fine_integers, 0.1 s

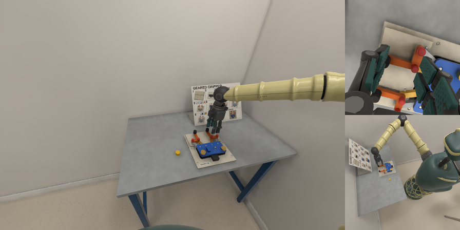R 710 -236 91, 0 0 -100, -97 -26 0, 53. Base. Camera 138 2 576, 82 3 -57, 4 -100 0
71017,-23636,9114,-24869,19123,-4,5271,0,0,0

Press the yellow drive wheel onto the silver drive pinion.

69863,-21636,8975,-24869,19128,-19,4588,0,0,-1
